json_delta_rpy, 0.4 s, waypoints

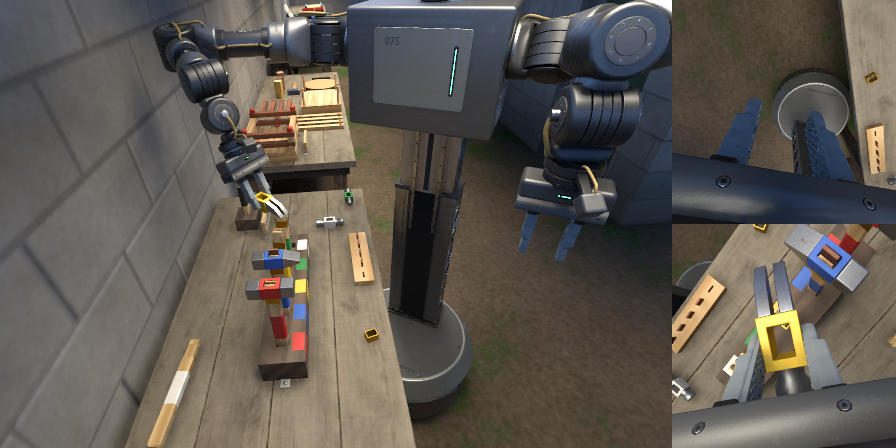R 416 -276 356, 6 40 -91, 99 -14 0, 32. L 450 310 438, 0 0 -100, 1 -100 0, 40. Base. Camera 972 240 818, -70 -40 -59, -46 89 -5

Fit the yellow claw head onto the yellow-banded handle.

{"right": {"position": {"x": 9.8, "y": 29.8, "z": -0.3}, "rotation": {"roll": -0.1, "pitch": 0.1, "yaw": 18.2}, "grip": 0.00}, "left": {"position": {"x": -0.2, "y": 0.3, "z": 0.0}}, "base": {"forward": -0.1, "left": 0.0, "turn_left": 0.0}}
